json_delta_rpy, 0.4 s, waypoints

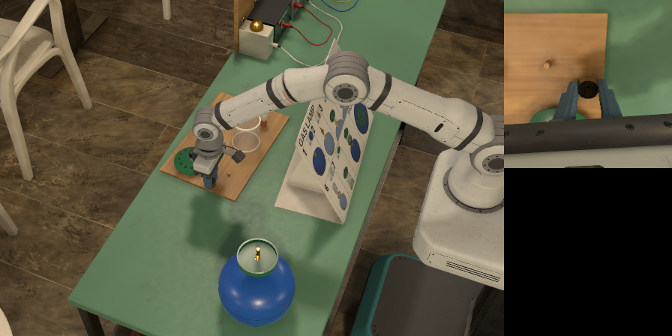R 728 164 27, 0 0 -100, 0 100 0, 26. Base. Camera 227 1174 1414, 23 -60 -76, -93 -37 1

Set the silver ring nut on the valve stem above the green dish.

{"arm": {"position": {"x": -0.2, "y": 0.1, "z": 16.0}, "rotation": {"roll": 0.0, "pitch": -0.1, "yaw": 0.0}, "grip": 0.15}, "base": {"forward": -0.1, "left": 0.0, "turn_left": 0.0}}
